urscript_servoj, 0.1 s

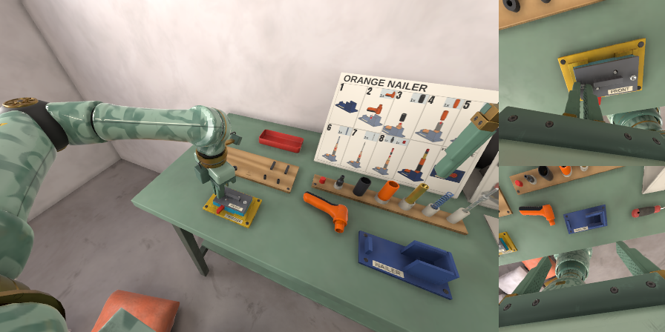R joints 131 43 -87 104 -115 134 -165, 469 -199 279, -1 -1 -100, 0 -100 1, 110. L joints 102 56 -95 119 119 -104 70, 460 240 46, 0 1 -100, -44 -90 -1, 7. Torso joints 211. Base. Head 24 43. Camera 200 33 449, 67 29 -69, 40 -92 0
servoj([2.2801, 0.7567, -1.5176, 1.8142, -2.0083, 2.3410, -2.8841]) # right
rq_move(0) # right
servoj([1.7887, 0.9719, -1.6502, 2.0839, 2.0703, -1.8109, 1.2236]) # left
rq_move(238) # left
set_torso([0.211])
set_base([0.000, 0.000, 0.0000])
set_head([0.4117, 0.7557])

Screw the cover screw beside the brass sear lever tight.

servoj([1.7422, 0.9740, -1.5955, 2.0747, 2.0790, -1.8483, 0.8305]) # left
rq_move(255) # left
set_base([0.000, 0.000, -0.0003])
